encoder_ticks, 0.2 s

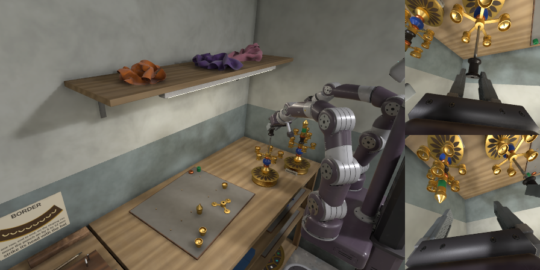R joints 15 -18 -8 122 1 46 -1, 372 -271 379, 59 -15 -79, 25 97 0, 94. L joints -38 -4 18 94 0 26 -1, 447 -110 334, 56 -44 -70, 61 79 0, 31. Torso joints 596. Base. Camera -61 1011 843, 60 -67 -43, -74 -67 2
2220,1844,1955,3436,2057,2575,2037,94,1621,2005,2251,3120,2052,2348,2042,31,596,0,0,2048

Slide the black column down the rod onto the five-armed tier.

2220,1844,1955,3436,2057,2575,2037,94,1622,2003,2257,3128,2053,2336,2041,0,596,0,0,2048
